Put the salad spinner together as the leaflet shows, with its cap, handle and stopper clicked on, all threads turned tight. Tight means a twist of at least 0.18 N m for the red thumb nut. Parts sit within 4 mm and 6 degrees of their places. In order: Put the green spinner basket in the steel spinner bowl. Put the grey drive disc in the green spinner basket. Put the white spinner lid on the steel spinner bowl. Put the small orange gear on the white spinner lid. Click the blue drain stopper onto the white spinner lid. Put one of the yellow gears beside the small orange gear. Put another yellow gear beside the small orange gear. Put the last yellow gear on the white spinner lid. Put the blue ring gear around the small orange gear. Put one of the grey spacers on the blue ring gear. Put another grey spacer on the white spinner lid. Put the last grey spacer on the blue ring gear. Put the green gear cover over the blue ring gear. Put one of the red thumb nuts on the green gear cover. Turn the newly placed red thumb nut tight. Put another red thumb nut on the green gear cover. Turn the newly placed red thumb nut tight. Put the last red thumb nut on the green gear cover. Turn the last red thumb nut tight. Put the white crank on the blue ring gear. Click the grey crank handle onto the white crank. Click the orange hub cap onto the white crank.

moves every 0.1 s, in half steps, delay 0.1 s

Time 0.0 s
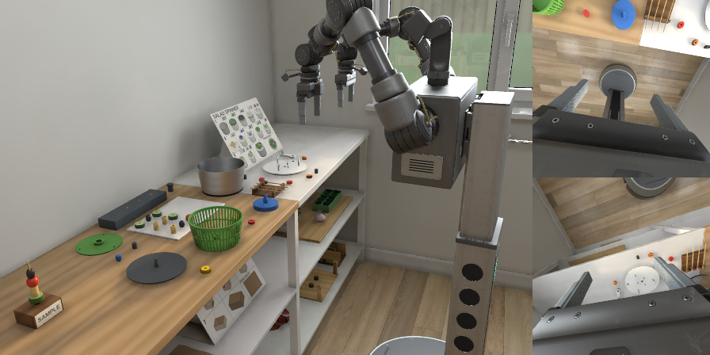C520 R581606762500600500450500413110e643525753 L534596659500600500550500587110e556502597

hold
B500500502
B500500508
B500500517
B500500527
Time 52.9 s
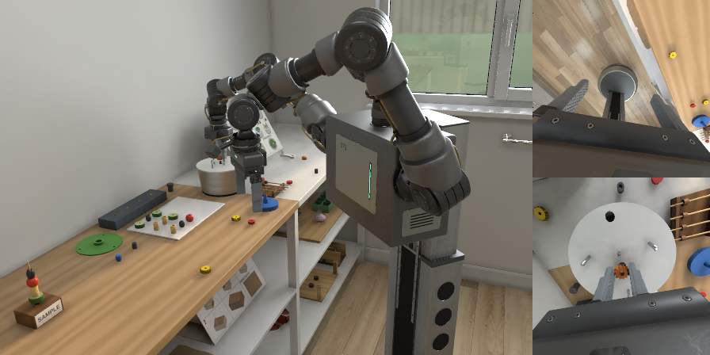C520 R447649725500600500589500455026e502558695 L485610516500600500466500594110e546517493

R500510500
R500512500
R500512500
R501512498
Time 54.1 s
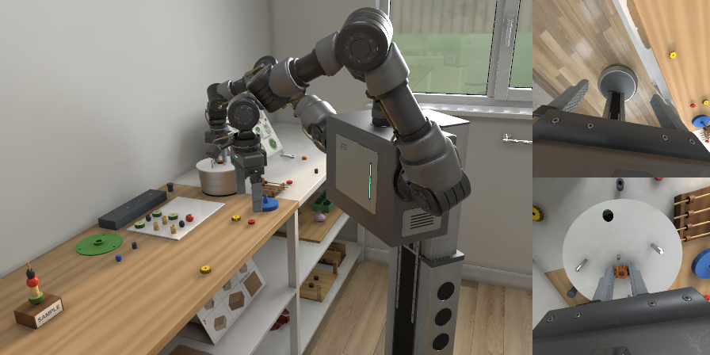C520 R447653725500600500589500455035e501561696 L485610516500600500466500594110e546517493

hold
hold
hold
hold
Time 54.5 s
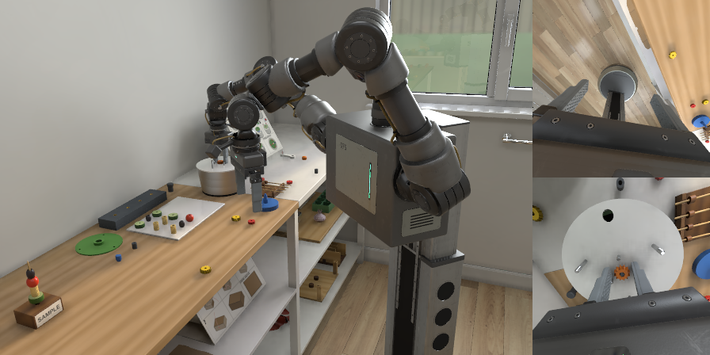C520 R447653725500600500589500455036e501561696 L485610516500600500466500594110e546517493

R500486500
R500472500
R501450498
R503436497500500500495
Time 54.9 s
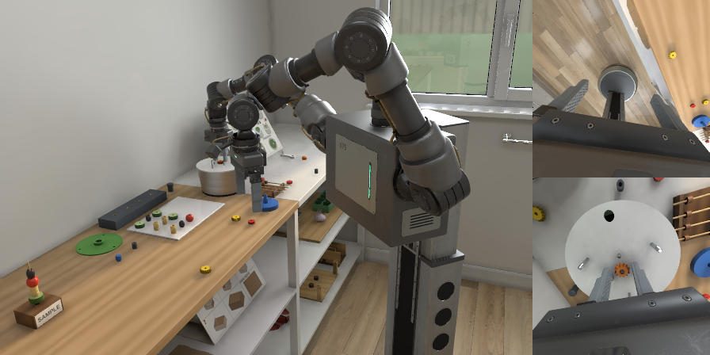C520 R447649725500600500589500455036e502558695 L485610516500600500466500594110e546517493

R509434491500502500500
R515446485501504498500e517458481
R519470478
R520490478
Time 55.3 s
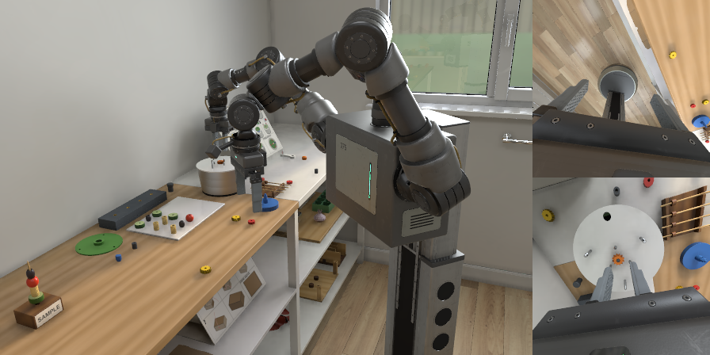C520 R450638723500600500589500453031e505550692 L485610516500600500466500594110e546517493

R514502484500502500500
hold
hold
hold
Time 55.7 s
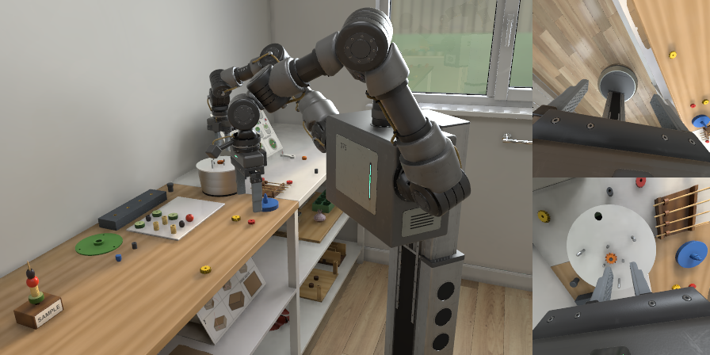C520 R451639721500600500588500453031e507549693 L485610516500600500466500594110e546517493

hold
B500500503
B500500510
B500500522
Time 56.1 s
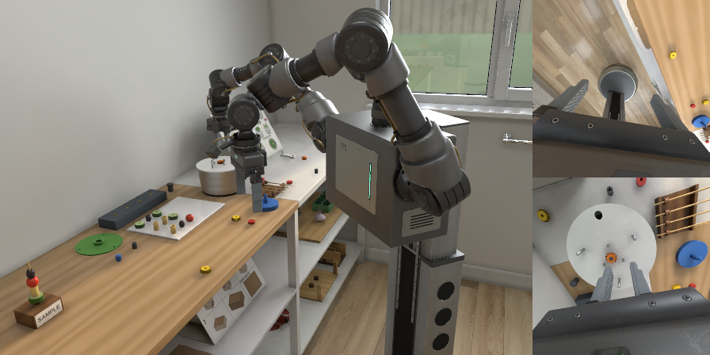C520 R450639720500600500589500454031e506549692 L485610515500600500465500594110e547517492

R497498497 B500500535
L500500496 B500500546
L501500494 B500500555
R500498496 L502500495 B501500563
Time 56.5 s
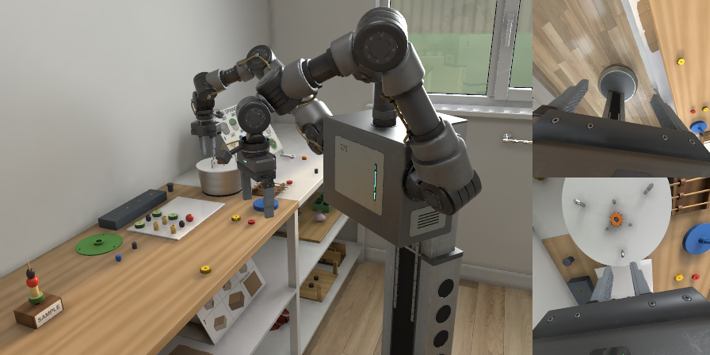C520 R432639701500600500594500465031e491549681 L493610503500600500453500588110e557517488

B501500570
R499500497500498500500 B501500576
B500500579
B501500581
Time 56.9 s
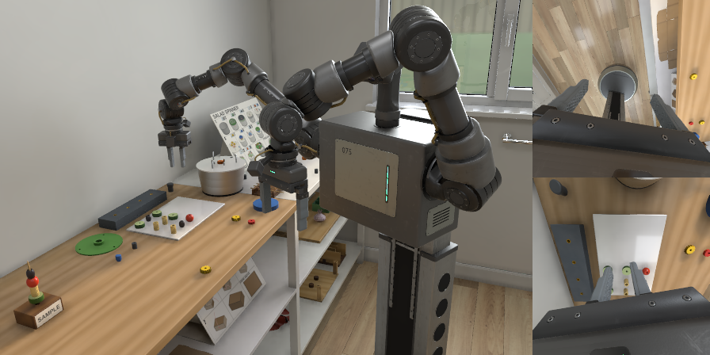C520 R406639664500600500599500487031e469550658 L509610484500600500435500576110e576517483

B501500580
B501500578
B501500574
B502500568
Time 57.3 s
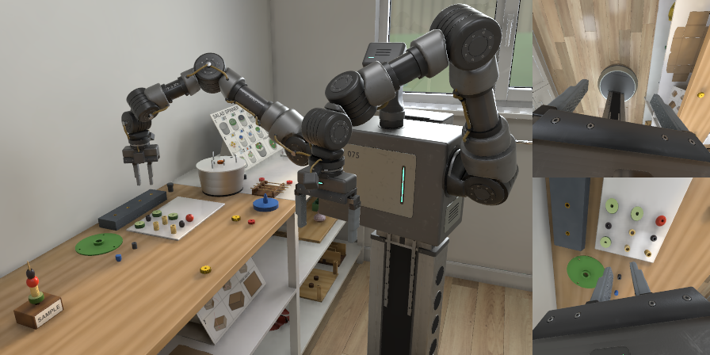C520 R390639620500600500599500510031e452549628 L531610469500600500420500559110e595517483

B502499561
B501499553
R501500503 B501499543
B501499532
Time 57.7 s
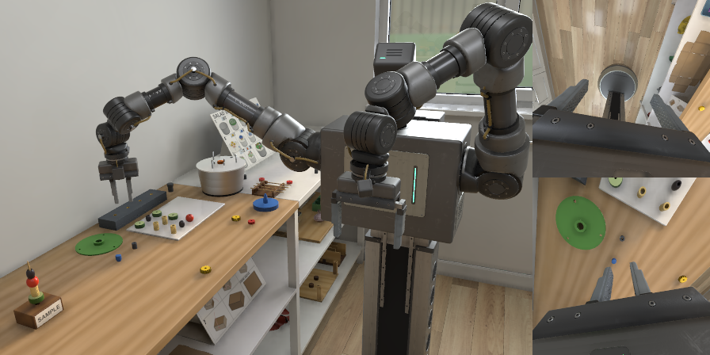C520 R384639588500600500597500526031e444549606 L547610461500600500411500546110e609517485

R500500504 B501499520
R500500504 L497500503
R499500506500502500500
hold
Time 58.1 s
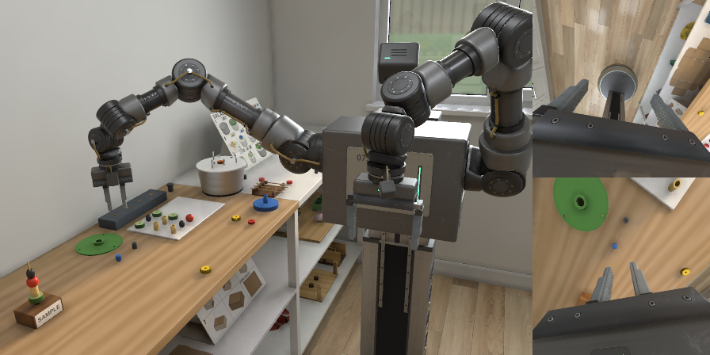C520 R383639582500600500596500529031e443549601 L551610460500600500410500543110e612517486

hold
hold
hold
R498518499 B500500500
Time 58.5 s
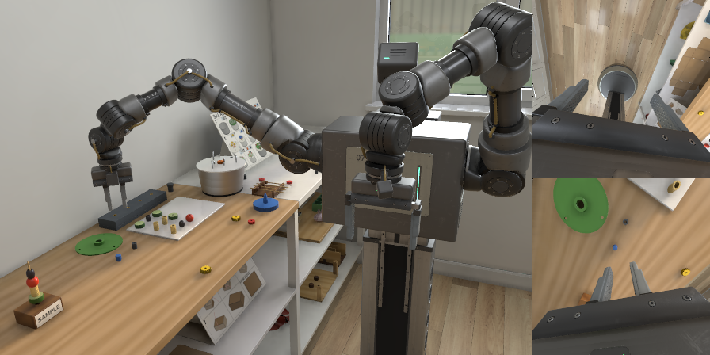C520 R383639582500600500596500528031e443549601 L551610460500600500410500543110e611517486

R494540499
R487574499500502500500
R483596495
R481610494
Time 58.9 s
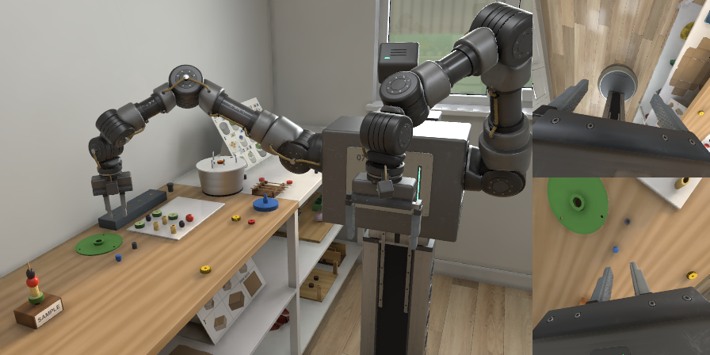C520 R381651581500600500596500527031e438557601 L551610460500600500410500543110e611517486

R481606494500502500500
R486586496
R494562499
R498532499
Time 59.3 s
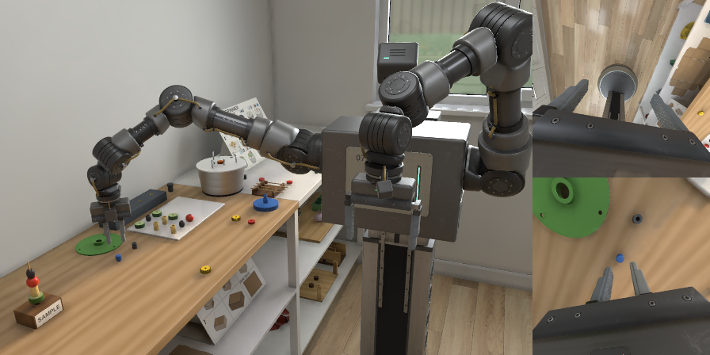C520 R378669581501600501596499527031e433569600 L550610460500600500410500543110e611517486

R500512500499500502500
hold
R502498501
hold
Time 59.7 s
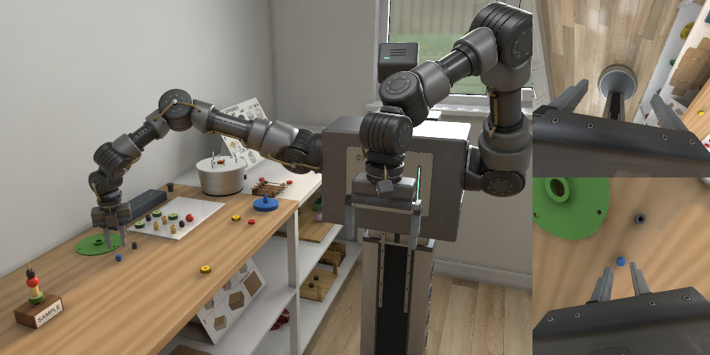C520 R378670581500600500596500526031e432570600 L551610460500600500410500543110e611517486

hold
R501510498
R501520498
R500536500
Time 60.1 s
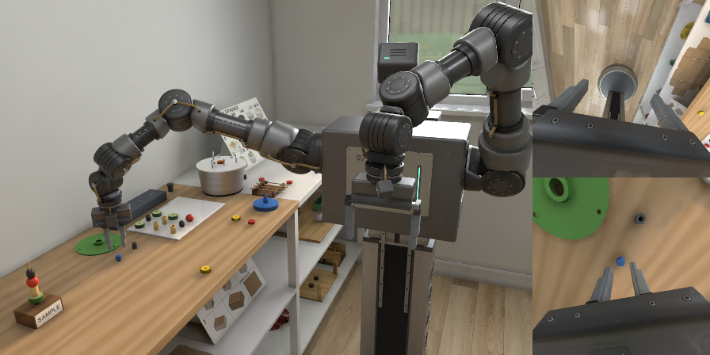C520 R378672581500600500596500527031e432572600 L551610460500600500410500543110e611517486

R498542499
R498540499
R500530500
R500516500
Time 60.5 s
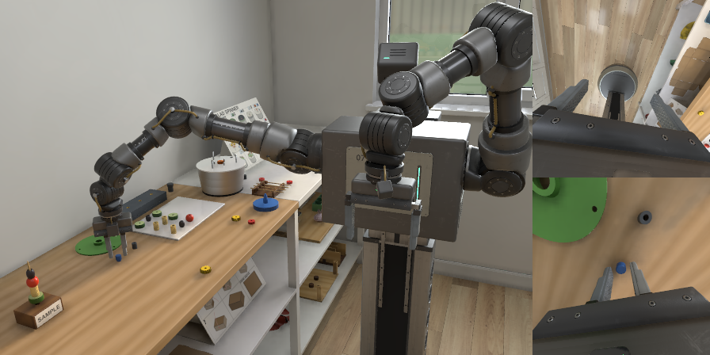C520 R378679581500600500596500527031e430576599 L550610460500600500410500543110e611517486

hold
hold
R502498501500500500469
hold
hold
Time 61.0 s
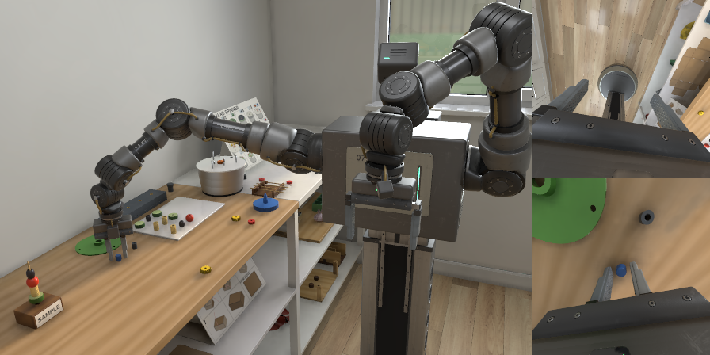C520 R378680581500600500596500526031e430577599 L551610460500600500410500543110e611517486

hold
R501500498
hold
hold
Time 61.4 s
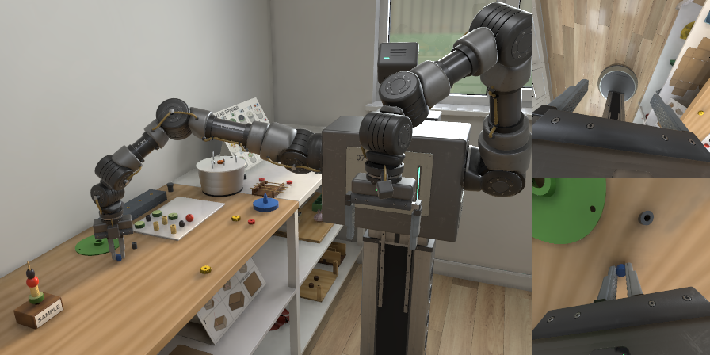C520 R378680581500600500596500526015e430577599 L551610460500600500410500543110e611517486

R500500500
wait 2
R500484500
R500462500
R500432500
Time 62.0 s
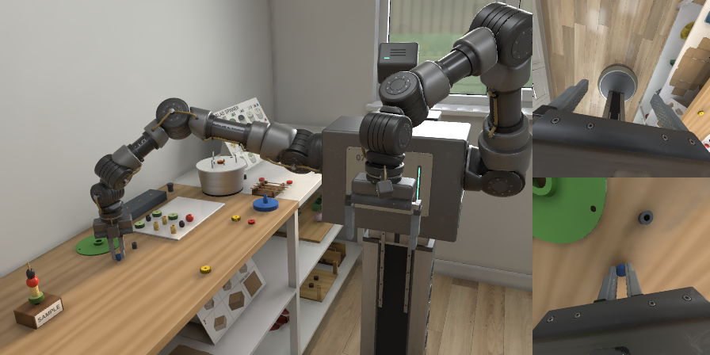C520 R378677580500600500596500526015e431575600 L550610460500600500410500543110e611517486

R503412503
R508402521
R514404543e534432526
R520416568498498499500
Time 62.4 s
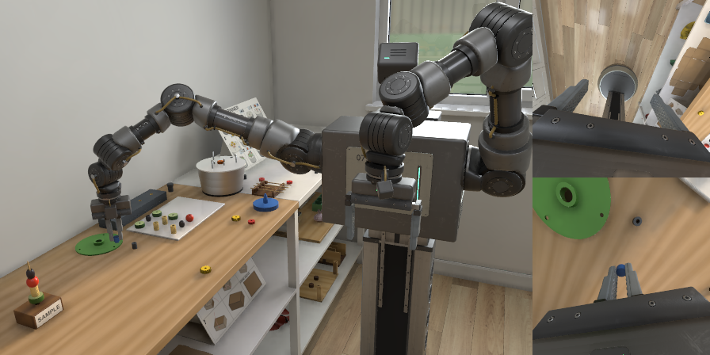C520 R379660584500600500596500527015e436564603 L551610459500600500410500543110e611517486

R526428586
R529436594501498498500
R529436594
R527438586
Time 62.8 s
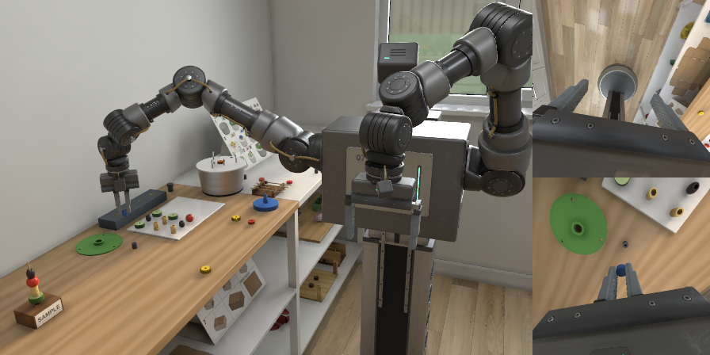C520 R384646601500600500596500528015e444554613 L551610460500600500410500543110e611517486

R524442579500498500500
R520454564
R513468545
R507484523
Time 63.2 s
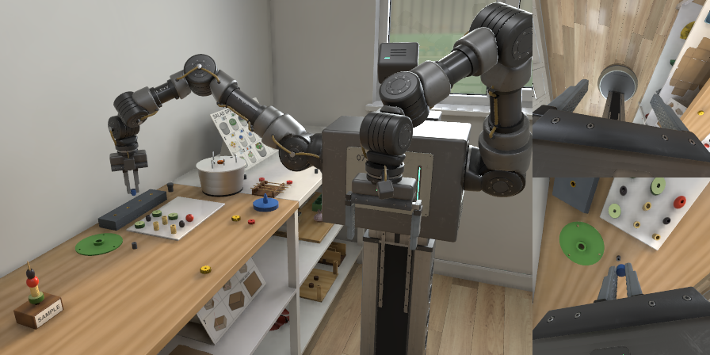C520 R388637614500600499596500529015e451548618 L551610460500600500410500543110e611517486

hold
hold
hold
hold
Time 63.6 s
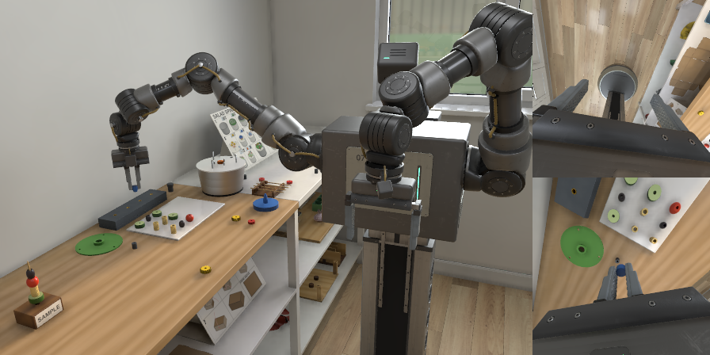C520 R388636615500600500596500529016e451547619 L551610460500600500410500543110e611517486

B497500498
B487500492
B474500482
R503498508 B460501471
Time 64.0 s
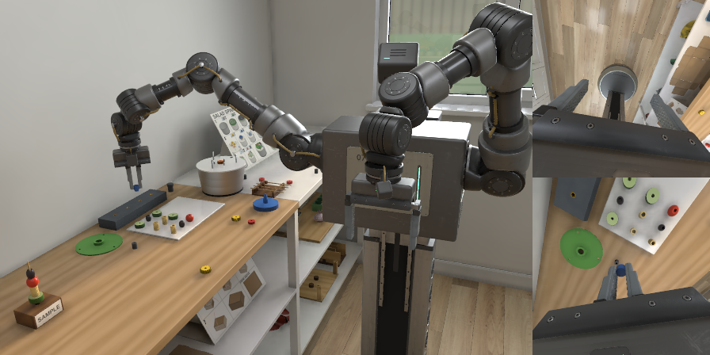C520 R390637621500600501596499527016e454547625 L551611463500600501410500544110e612517490

R506498516 L504494515 B450502461
R506498516 B442503458
B437503456
B436503458
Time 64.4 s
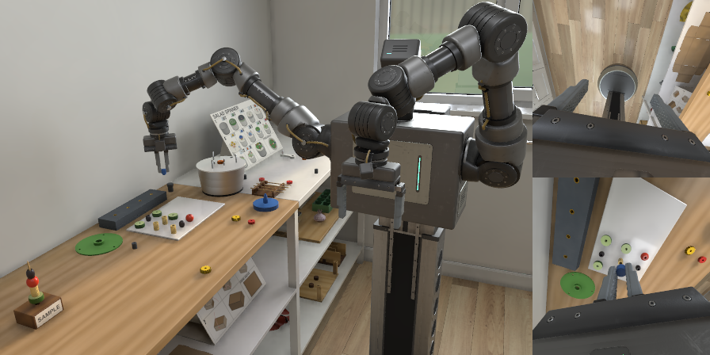C520 R409637667500600499599500516016e473547661 L550610491500600500416500554110e614517509

B439503460
B446502464
B455502471
B466501478
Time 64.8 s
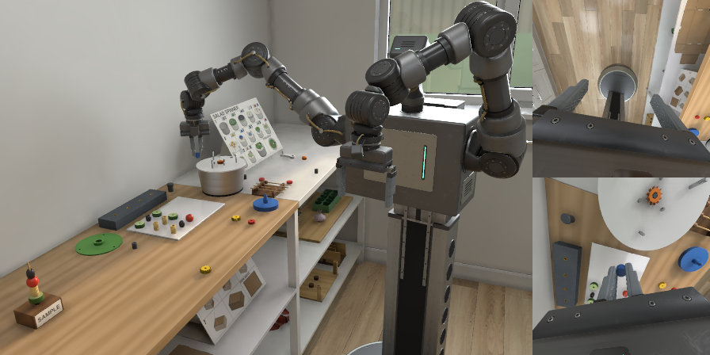C520 R433636706500600499600500505016e495547694 L554610516500600500422500563110e618517527

R495500491 B480501487
R494500489 L498504490
hold
hold
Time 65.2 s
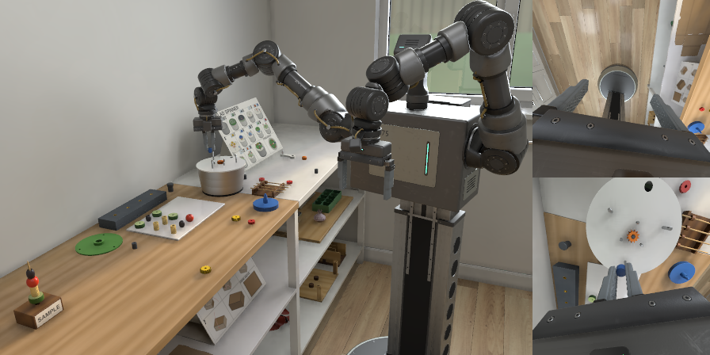C520 R438636714500600500600500503016e500547700 L554610521500600500424500565110e620517530

L499500497
hold
hold
hold
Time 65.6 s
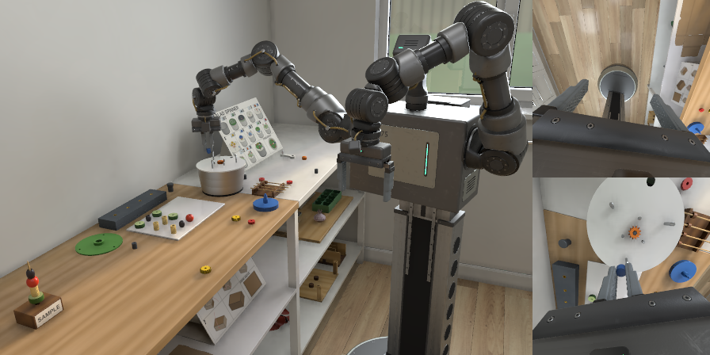C520 R438636714500600500600500503016e499547700 L554610521500600500424500565110e620517530

hold
R507500510
R518500528
R534498552500498500500
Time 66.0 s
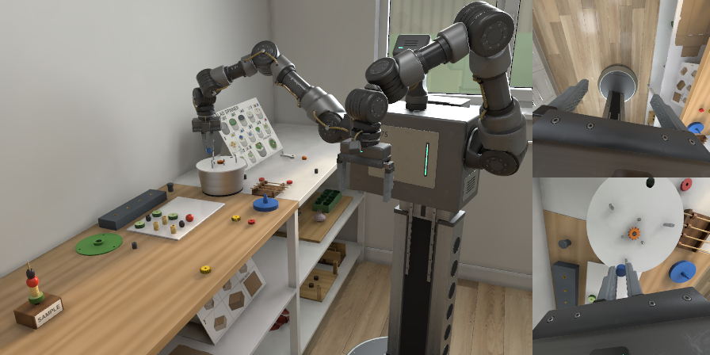C520 R439636715500600500600500503016e500547701 L554610520500600500424500565110e620517530

R546498569
R554498581500498500500
R558498587502498501500
R560502588502496501500
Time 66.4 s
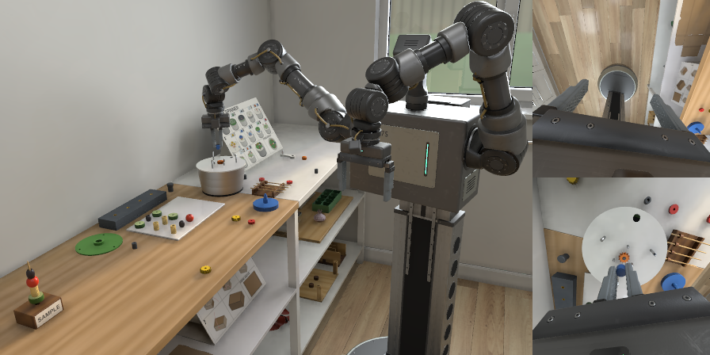C520 R448636730500600500600500504016e507547707 L554610520500600500424500565110e620517530

R555512583
R541538562501498498500
R523564536
R510568513
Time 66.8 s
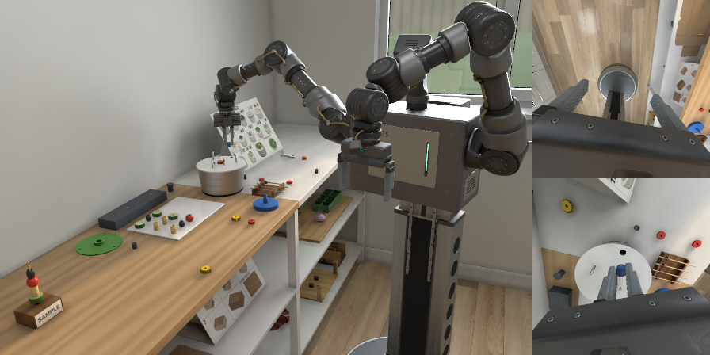C520 R456643743500600500600500506016e511551712 L554610520500600500424500565110e620517530

R501552503
R500526500
R501510498
hold
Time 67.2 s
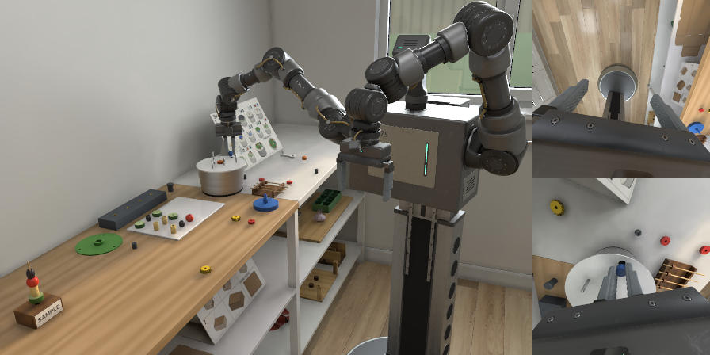C520 R456650743500600500600500506016e511554714 L554610520500600500424500565110e620517530

hold
hold
hold
R501502503
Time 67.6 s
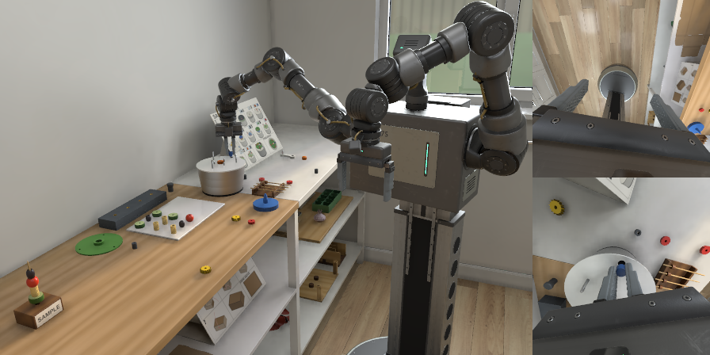C520 R456650743500600500600500506016e511554715 L554610520500600500424500565110e620517530

R501504503
R502508501
R500510500
R500512500
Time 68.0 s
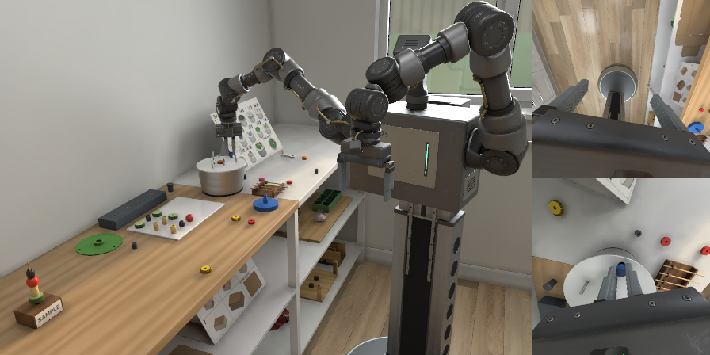C520 R456651743500600500600500506016e510555715 L554610520500600500424500565110e620517530

R500512500
R500516500
R500522500
R500526500
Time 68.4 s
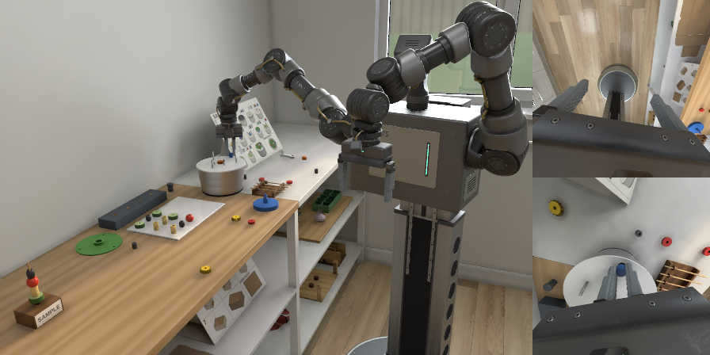C520 R456652743499600500600501506016e510556715 L555610520500600500424500565110e620517530

R500532500
R500536500
R501538498
R499538497
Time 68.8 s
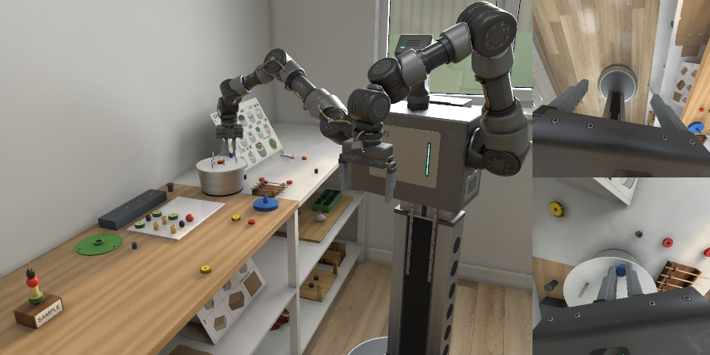C520 R457653744498600501600502505016e511557716 L555610520500600500424500565110e620517530

hold
R497504503500500500500 L495500502
hold
hold
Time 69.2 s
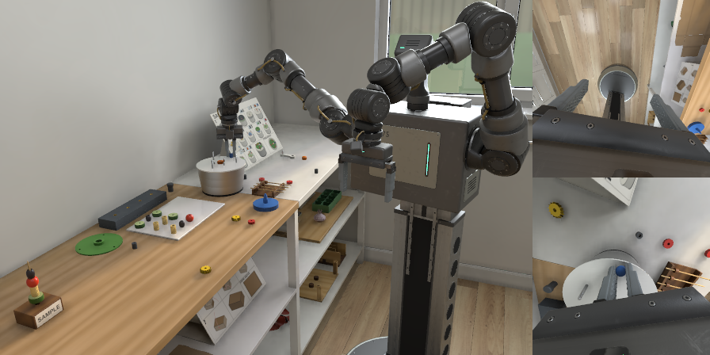C520 R456653745498600501600502505016e511557716 L554611520500600500424500565110e620517530

hold
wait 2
R498506499
R498510499
R498516499
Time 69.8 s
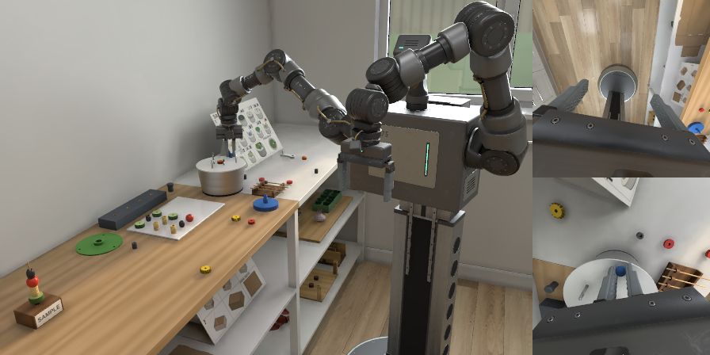C520 R456653745498600501600502505016e511557716 L554610520500600500424500565110e620517530

R498522499
R498528499
R498534499
R498538499
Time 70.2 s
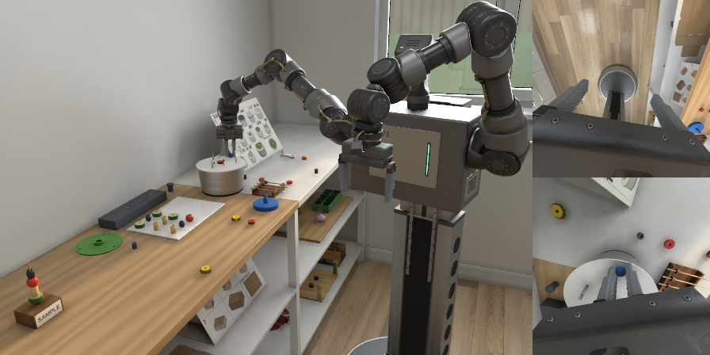C520 R456653745497600502600503505016e511557717 L555610520500600500424499565110e619517530

R497538501
R497538501
R497540501
hold
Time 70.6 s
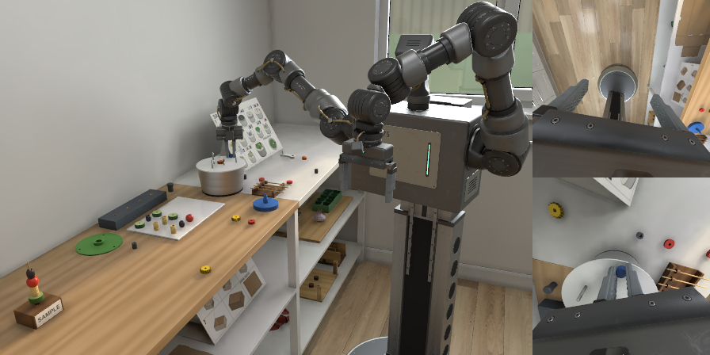C520 R456654744498600502600502505016e510558716 L555611519499600500424499565110e619517530

R497542501
R497544501
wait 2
R497540501
R497524501
R497506501498500499511
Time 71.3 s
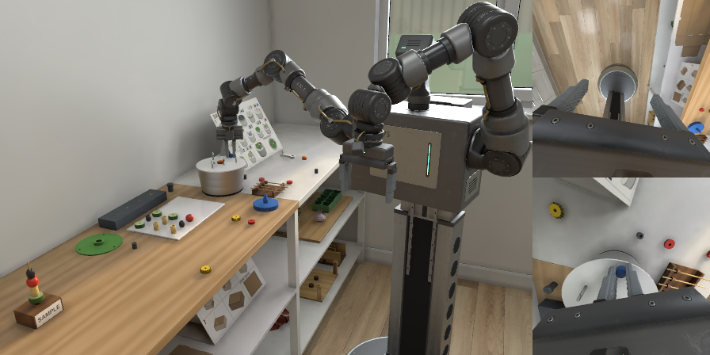C520 R456654744498600502600502505016e510558716 L555611519500600500424499565110e619517530

R497502501
hold
hold
hold
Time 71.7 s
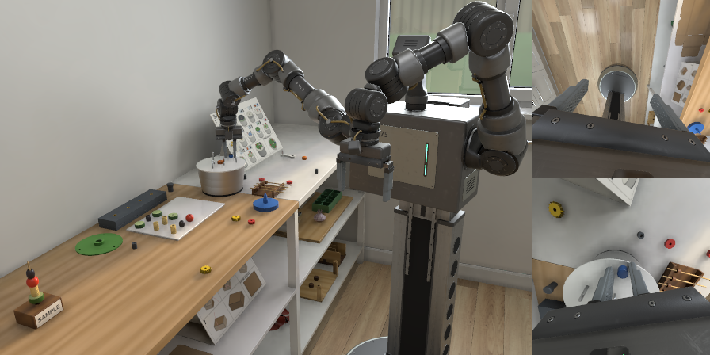C520 R456654744498600501600501505027e511557716 L554610520500600500424500565110e620517530

hold
hold
R501488503
R502474501
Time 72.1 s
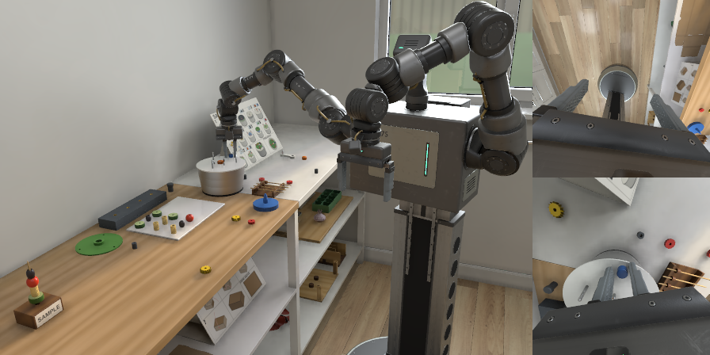C520 R456653744498600501600501505027e511557716 L554610520500600500424500565110e620517530

R501464498499500497500
R504466495497500497500
R502478495497500497500
hold
